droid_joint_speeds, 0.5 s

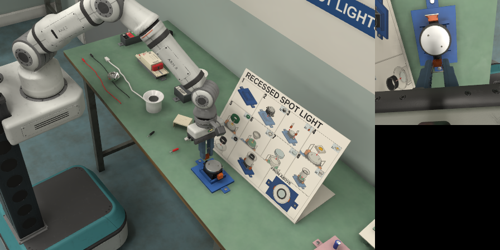R joints 61 47 87 -7 40 39, 348 -567 70, -2 -14 -99, -100 10 0, 18. Torso joints 506. Camera -342 -1278 1086, 48 56 -67, 78 -62 4

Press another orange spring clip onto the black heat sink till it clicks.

[0.01, 0.09, -0.04, -0.01, -0.05, 0.00, 1.00, 0.000]
